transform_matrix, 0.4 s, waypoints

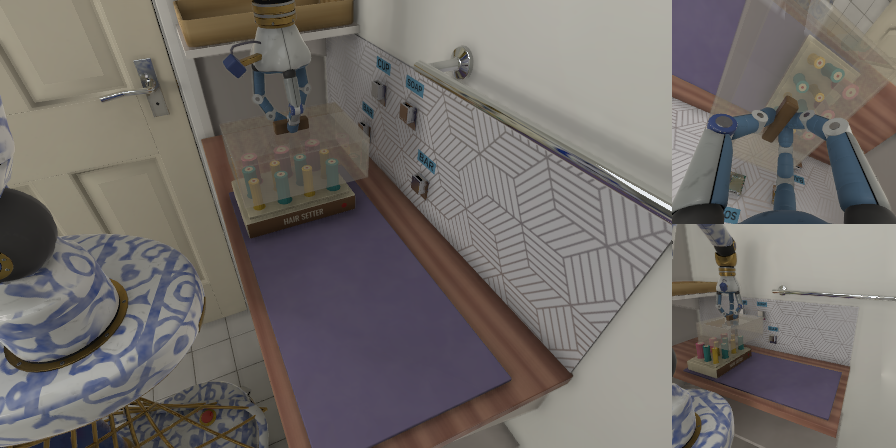R 399 242 238, 1 0 -100, -31 95 -1, 11, tips 0 -18 145, 8 8 143, -8 7 143. Base. Camera 430 -358 523, 5 75 -66, 99 -10 -3
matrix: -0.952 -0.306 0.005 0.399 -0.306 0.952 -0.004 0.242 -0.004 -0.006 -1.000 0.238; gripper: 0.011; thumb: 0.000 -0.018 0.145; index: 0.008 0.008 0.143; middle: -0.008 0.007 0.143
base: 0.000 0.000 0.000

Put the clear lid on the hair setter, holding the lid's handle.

matrix: -0.958 -0.287 0.003 0.381 -0.287 0.958 0.003 0.314 -0.004 0.002 -1.000 0.234; gripper: 0.007; thumb: 0.000 0.008 0.129; index: -0.001 -0.015 0.131; middle: -0.001 -0.013 0.133
